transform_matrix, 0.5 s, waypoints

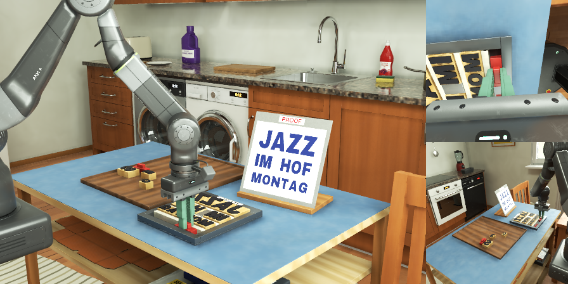R 392 -358 35, 0 0 -100, -100 0 0, 11. Base. Camera -381 -1232 530, 68 69 -25, 71 -71 -1
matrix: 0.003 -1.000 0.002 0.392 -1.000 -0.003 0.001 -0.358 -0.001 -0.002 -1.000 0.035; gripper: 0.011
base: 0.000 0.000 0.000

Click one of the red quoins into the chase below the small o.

matrix: 0.001 -1.000 -0.001 0.392 -1.000 -0.001 0.003 -0.358 -0.003 0.001 -1.000 0.035; gripper: 0.026
